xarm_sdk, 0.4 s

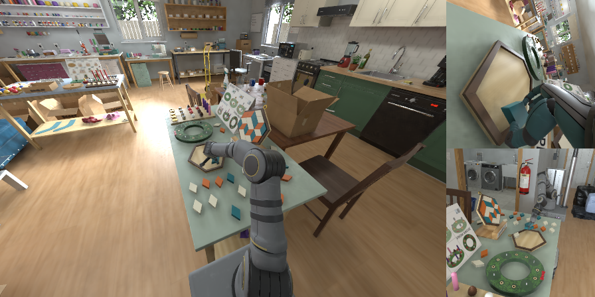R 625 -69 852, 1 -37 -93, 100 1 0, 22, tips 13 15 91, 14 62 91, 5 38 54. Base. Camera 28 135 1449, 72 -30 -63, -38 -93 1
arm.set_servo_cartesian([624.5, -69.3, 851.7, 179.8, 21.8, 90.6])
arm.set_gripper_position(230)
arm.move_thumb(13.2, 15.5, 90.9)
arm.move_index(13.6, 62.2, 91.4)
arm.move_middle(5.4, 37.6, 54.0)
base.move(0.0, 0.0, 0.0)

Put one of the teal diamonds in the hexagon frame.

arm.set_servo_cartesian([628.1, -71.4, 842.4, 179.3, 22.0, 89.9])
arm.set_gripper_position(66)
arm.move_thumb(13.7, 18.2, 89.7)
arm.move_index(14.5, 58.8, 90.6)
arm.move_middle(5.4, 37.1, 54.6)
base.move(0.0, -0.1, 0.0)
